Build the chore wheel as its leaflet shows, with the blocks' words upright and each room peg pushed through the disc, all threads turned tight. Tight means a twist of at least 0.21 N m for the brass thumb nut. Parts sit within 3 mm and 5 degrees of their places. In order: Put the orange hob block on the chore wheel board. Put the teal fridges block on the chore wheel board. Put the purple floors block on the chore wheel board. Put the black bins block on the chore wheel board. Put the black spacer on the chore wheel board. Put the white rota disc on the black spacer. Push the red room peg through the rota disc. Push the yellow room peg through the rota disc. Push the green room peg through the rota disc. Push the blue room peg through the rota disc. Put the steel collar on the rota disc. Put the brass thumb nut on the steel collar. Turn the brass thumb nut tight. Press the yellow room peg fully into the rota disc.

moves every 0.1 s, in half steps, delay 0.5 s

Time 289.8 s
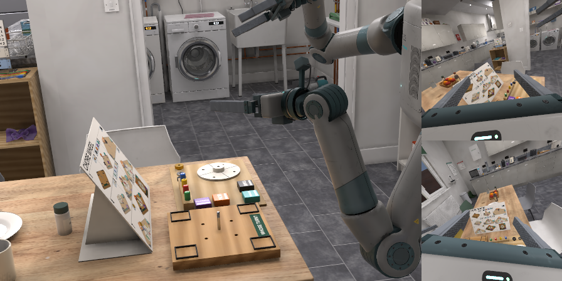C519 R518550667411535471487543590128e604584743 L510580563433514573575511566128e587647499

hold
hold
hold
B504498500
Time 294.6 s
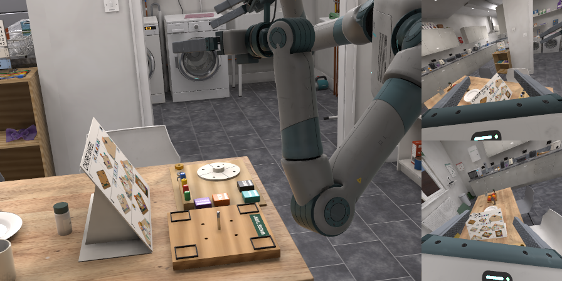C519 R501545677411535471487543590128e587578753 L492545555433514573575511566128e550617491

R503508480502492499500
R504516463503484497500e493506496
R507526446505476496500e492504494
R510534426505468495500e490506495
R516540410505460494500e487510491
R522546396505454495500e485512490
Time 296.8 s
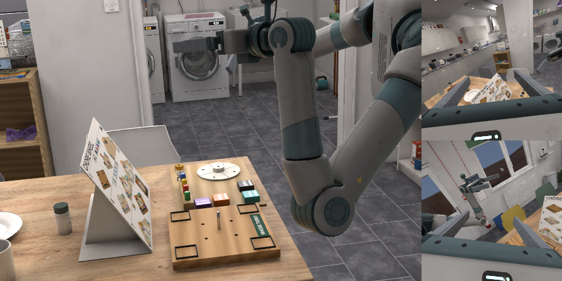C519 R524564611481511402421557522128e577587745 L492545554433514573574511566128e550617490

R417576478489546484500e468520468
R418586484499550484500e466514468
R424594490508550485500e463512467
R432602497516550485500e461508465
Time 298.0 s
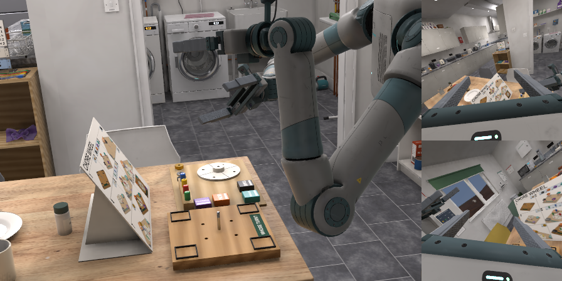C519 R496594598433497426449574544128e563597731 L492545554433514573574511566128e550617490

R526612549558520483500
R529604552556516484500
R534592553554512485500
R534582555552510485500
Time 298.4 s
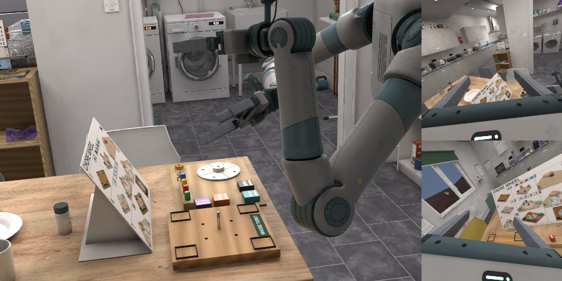C519 R494614602420520443466563570128e558598725 L492545554433514573574511566128e550617490

R536570552548508486500
R535560550544506487500e477492478
R532550547540504488500
R529540542535504490500
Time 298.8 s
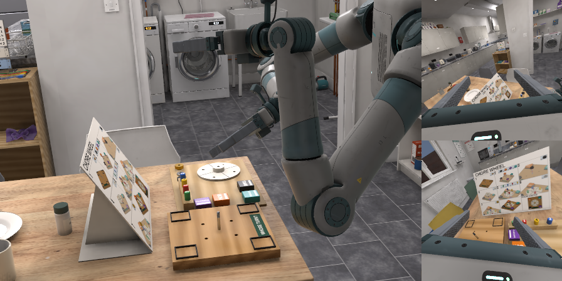C519 R497632610418541461478541589128e554598721 L492545554433514573574511566128e550617491

R525532537529502492500
R521524529523502493500
R515514523517502495500
R510508514
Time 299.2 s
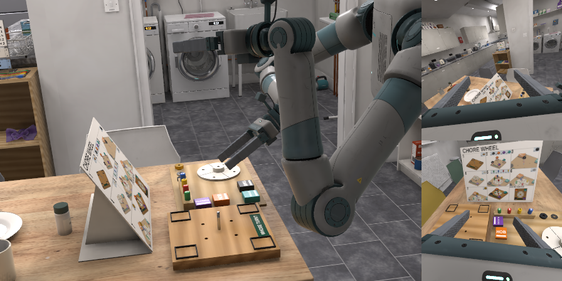C519 R502643618420555477484519597128e551598718 L492545554433514573574511566128e550617491

R506502507506500498500
hold
hold
hold
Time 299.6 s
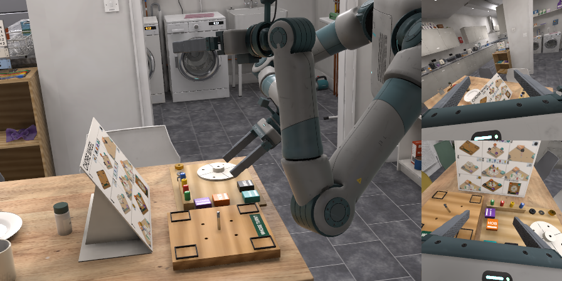C519 R506648623422561487486504599128e549597716 L492545554433514573574511566128e550617491

hold
hold
R504498501
hold
hold
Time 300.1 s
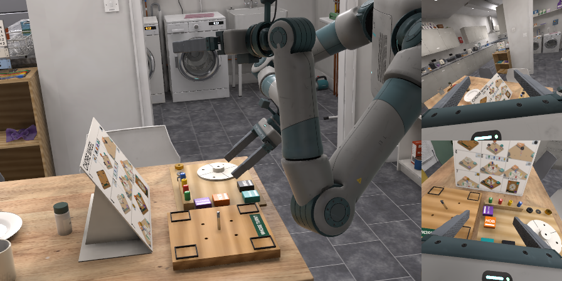C519 R507649624423562489486500599128e548597715 L492545554433514573574511566128e550617491

hold
R498508501500500500494
R494520500500500500460
R485544498500500500460
R476562496500500500468
R474570497
R474566497
R479550498
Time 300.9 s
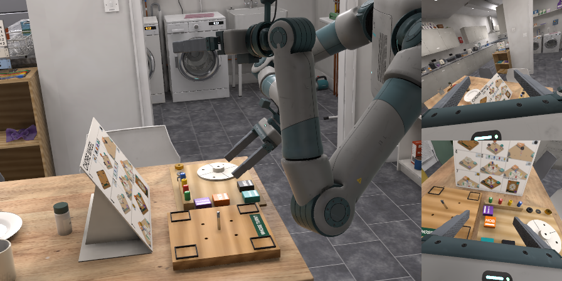C519 R507649624423562489486500599123e548597715 L492545554433514573574511566128e550617491

R485536500
R492522500
hold
hold
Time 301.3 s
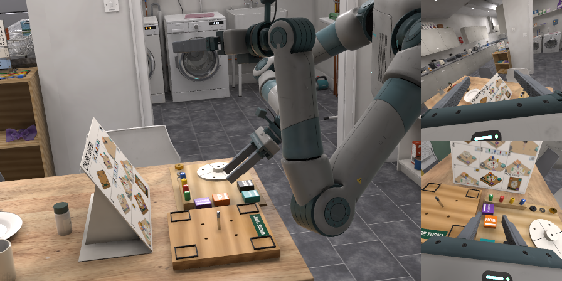C519 R504657624423563489486500599060e549600714 L492545554433514573574511566128e550617491

hold
hold
R498508501
R492520500
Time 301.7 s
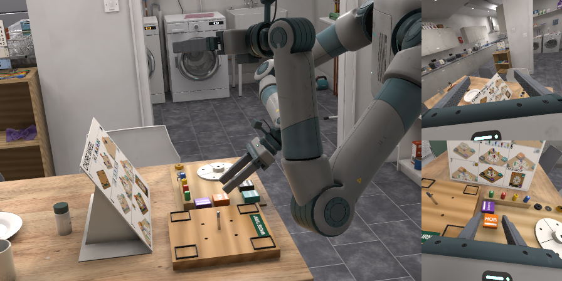C519 R500664624423562489486500599060e550602713 L492545554433514573574511566128e550617491

R487532498
R483538499501498502500
R485536498
R489528499e495504491
R493516498500500500500e493500491
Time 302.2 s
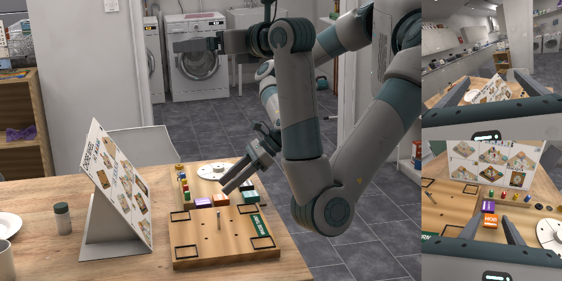C519 R500665623423562489486500599060e550602713 L492545554433514573574511566128e550617491

hold
hold
hold
hold
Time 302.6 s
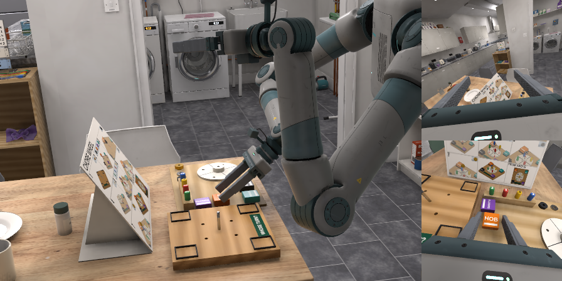C519 R497671623422562489485500599060e551604712 L492545554433514573574511566128e550617491

R502498501500500500460
R502498501500500500460
R502498501500500500460
R502498501500500500490
R502498499500500500490
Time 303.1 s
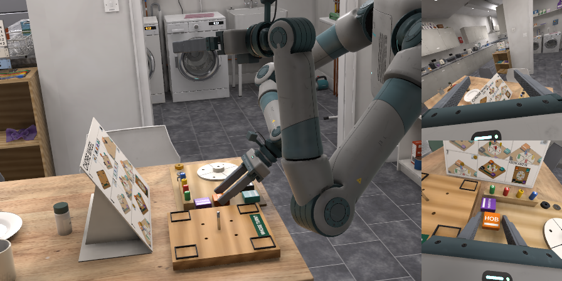C519 R496673623423562489486500599060e550604711 L492545554433514573574511566128e550617491

R502500499500500500490
hold
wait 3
R501482502
R499464498
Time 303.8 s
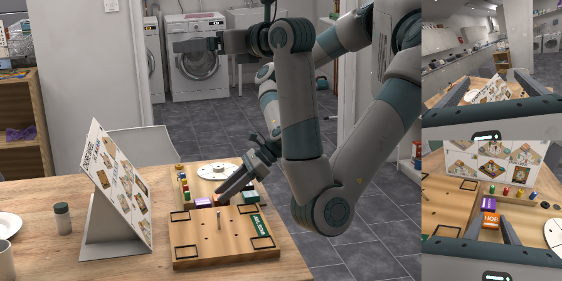C519 R497673623423562489486500599047e550604711 L492545554433514573574511566128e550617491

R495446483
R491440461
R481444426
R473454398
R466464373
R463472363
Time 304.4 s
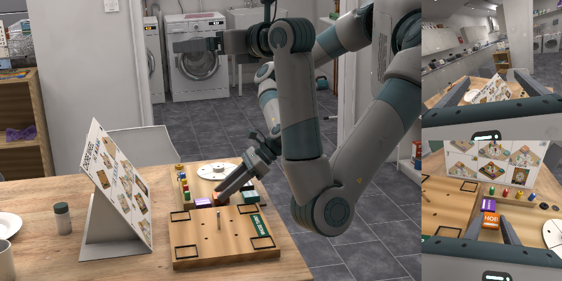C519 R496670623423562489486500599047e550604711 L492545554433514573575511566128e550617491

R461480357
R463486357
R461490357
R461494357498502501500
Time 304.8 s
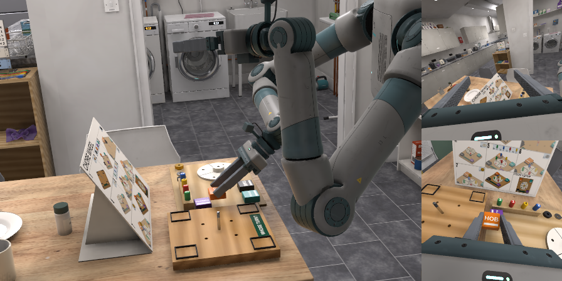C519 R493662612423562489486500599047e544602704 L492545554433514573574511566128e550617491

R461498357
R463502357
R465508362
R466512368
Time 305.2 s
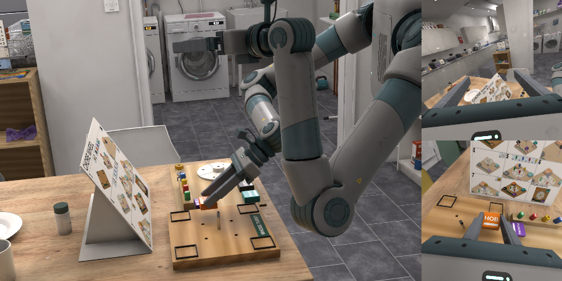C519 R487660590423562489486499599047e536604683 L492545554433514573574511566128e550617491

R469516386
R475520405
R483522434
R490522457
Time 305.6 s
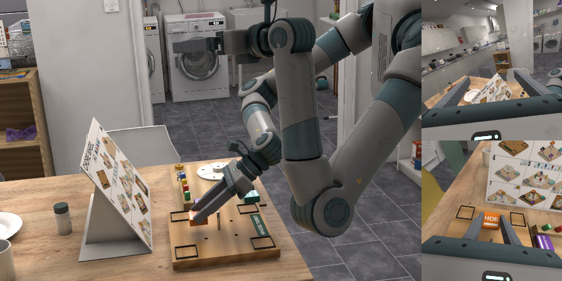C519 R480660567422562490487500599047e533605661 L492545554433514573574511566128e550617491

hold
R500508492
hold
hold
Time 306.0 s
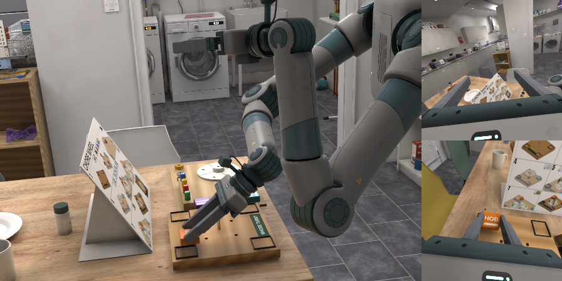C519 R475663549422562490487500599047e535605641 L492545554433514573574511566128e550617491

hold
hold
hold
hold
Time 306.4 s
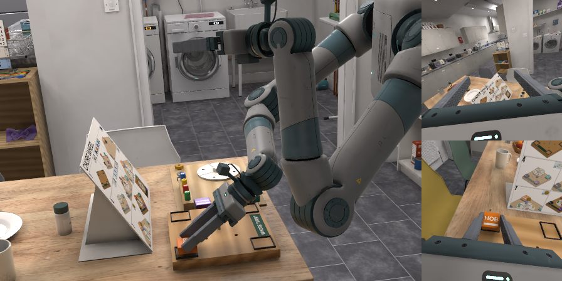C519 R474665545422562490487500599047e536606635 L492545554433514573574511566128e550617491

R501496504
hold
hold
hold
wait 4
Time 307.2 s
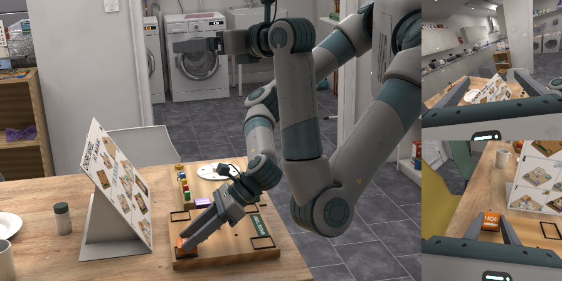C519 R474665545422562489487500599047e536606635 L492545554433514573575511566128e550617491

R499502502
R497506503
R494510502
R496510501
R499510502
R501508502
R501506502
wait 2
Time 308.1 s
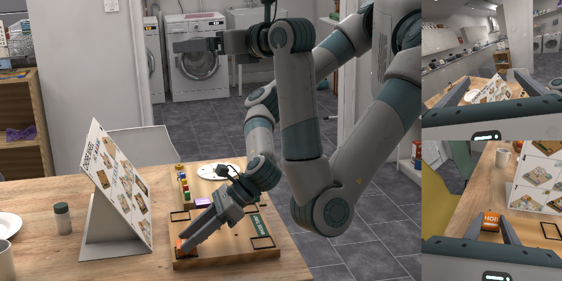C519 R473666545422562490487500599047e536606635 L492545554433514573574511566128e550617491

hold
R501498502
hold
hold
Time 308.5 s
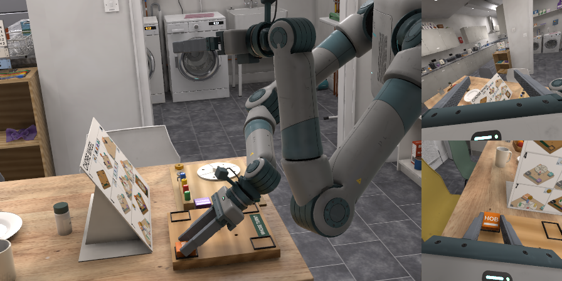C519 R473668545422562490487500599047e537607634 L492545554433514573574511566128e550617491

hold
R501498502500500500514
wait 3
R506490500
R513476502
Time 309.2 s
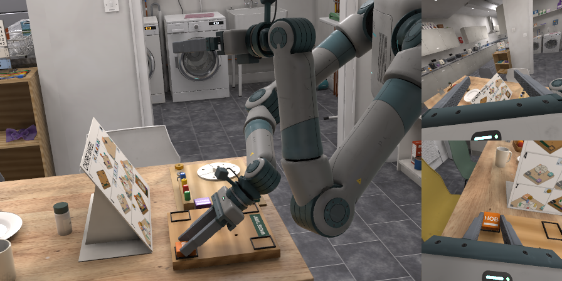C519 R473668545422562490487500599047e537607634 L492545554433514573575511566128e550617491

R522460504
R529444508
R539438520
R553442545
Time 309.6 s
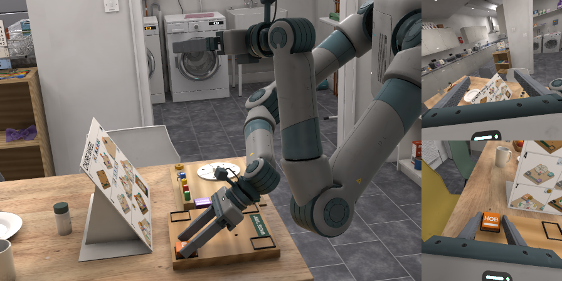C519 R473668545422562490487500599061e537607634 L492545554433514573575511566128e550617491

R565452575
R575466603
R581478622501500498500
R584490634
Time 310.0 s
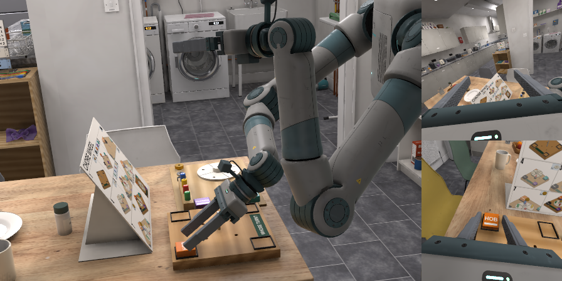C519 R476662546422562490487500599061e536605636 L492545554433514573575511566128e550617491

R585496638
R584502640501500498500
R584506640501500498500
R583510643
